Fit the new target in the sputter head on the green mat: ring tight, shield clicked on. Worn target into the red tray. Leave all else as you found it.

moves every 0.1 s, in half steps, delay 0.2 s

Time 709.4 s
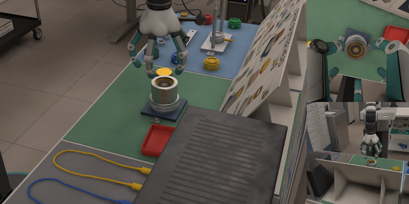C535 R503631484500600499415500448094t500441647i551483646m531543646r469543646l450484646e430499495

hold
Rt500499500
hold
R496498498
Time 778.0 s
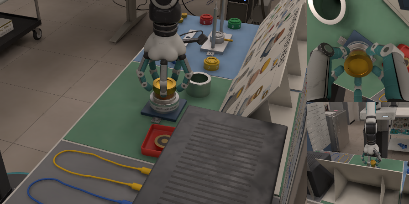C535 R505646484500600500451500413067t500459646i539487646m524534646r476534647l461487646e437507494

R498498498500394500500
R498498498500394500500
R498498498502396500500
R498498500502396500500
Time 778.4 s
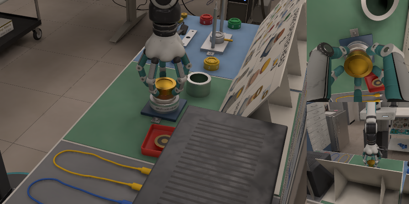C535 R505646484500600499527500404068t500458646i540487646m524534646r475534647l460487646e437507494

R498498498500394500500
R496498498500394500500
R496498500500396500500
R498496500500396500500
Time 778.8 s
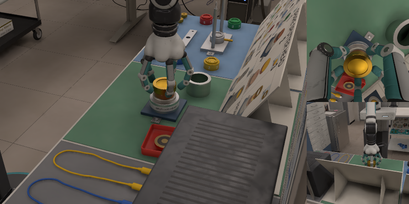C535 R505646483500600500586500450068t500458646i540487646m524534646r475534647l460487646e437507494

R498498498500394500500
R498498498500394500500
R498498498500396500500
R498498500500396500500
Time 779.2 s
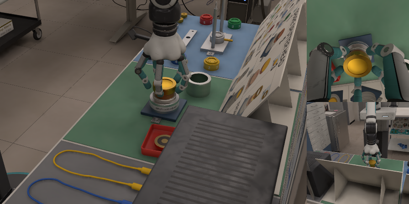C535 R505646484500600500597500525068t500458646i540487646m524534646r475534647l460487646e437507494

R498498500500396500500
R498498498500394500500
R498498498500394500500
R496498498500396500500
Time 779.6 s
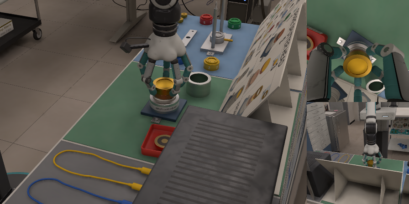C535 R505646484500600500552500585068t500458646i540487646m524534646r475534647l460487646e437507494

R496498500500398500500
R498498500500414500500
R498498498500436500500
R498498498500464500500
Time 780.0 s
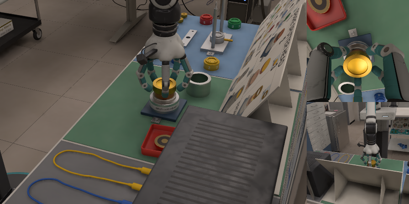C535 R505646484500600500480500598068t500458646i540487646m524534646r475534647l460487646e437507494

hold
hold
hold
R496498498500498500500t500503500i498500500m498497500r502497499l503501500
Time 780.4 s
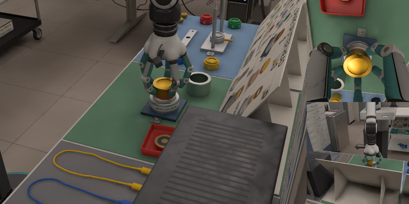C535 R505646484500600500458500591068t500458646i540487646m524534646r475534647l460487646e437508494

R496498498502496500500t500504500i496501500m497496500r503496499l504502500
R498498498502496498500t500504500r503496500l504502500
Rt500504500i497501500m498496500r502497500l504502500
Rt500499500i497501500m498497500r502497500l504501500
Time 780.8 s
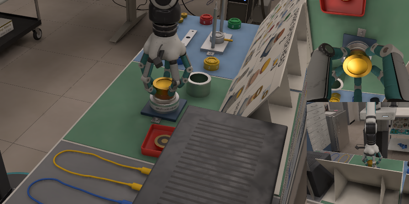C535 R505646483500600500457500590060t500461646i537488646m522531646r478531646l463488646e437507494

R498498500500504500500t500501500i500500501m500499500r500499500l501500500
R498498500500524500500t500507498i492503498m495492497r505492497l509503497
R498498498500548500500t500514495i483506493m489485493r511485493l518506493
R496498498500576500500t500517494i477508490m485481490r514481490l523507490
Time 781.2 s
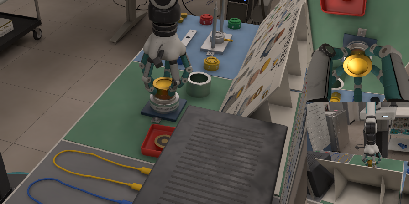C535 R505646484500600500463500593058t500462647i536488647m522529647r479530646l465489647e437507494

R496496498500594500500
R496496500500602500500i479507491
R498496500500606500500
R498496500500606500500i480508491
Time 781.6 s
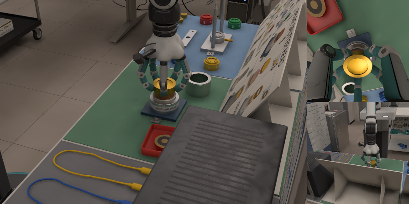C535 R505646484500600500525500597056t500464646i534488646m521528646r479529646l465489646e437507494

R496496498500606500500
R496496498500606500500
R496496500500606500500
R496496500500604500500
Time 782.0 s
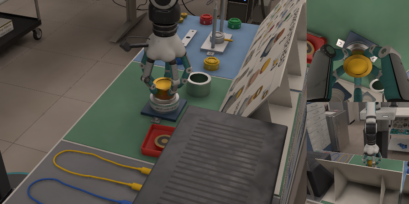C535 R505646483500600500586500551056t500464646i534489646m521529646r479529646l465489646e437507494

R496496500500604500500
R496496500502606500500
R496496500502606500500
R496496500500604500500
